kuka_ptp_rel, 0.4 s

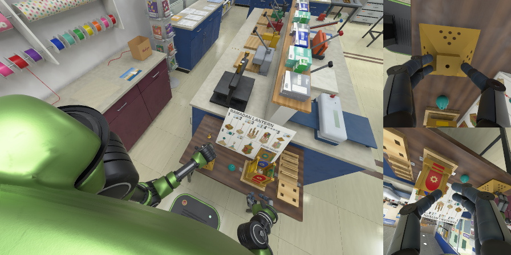R joints -39 -53 138 -66 -73 -54, 299 -231 204, 63 6 -77, -42 86 -28, 17, tips 0 -18 146, 12 16 147, -12 17 147. L joints -28 -9 102 -25 -62 -139, 437 79 66, 0 0 -100, 99 13 0, 52, tips 0 35 145, 12 -34 147, -12 -34 146. Torso joints 741. Base. Camera 94 29 934, 50 24 -83, 43 -90 0

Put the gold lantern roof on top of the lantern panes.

R: GRIP(17.5)
L: GRIP(38.7)
L: SET_thumb({thumb_x 0.0, thumb_y -4.9, thumb_z 0.1})
L: SET_index({index_x 0.0, index_y 5.0, index_z 0.1})
L: SET_middle({middle_x 0.0, middle_y 4.8, middle_z 0.1})
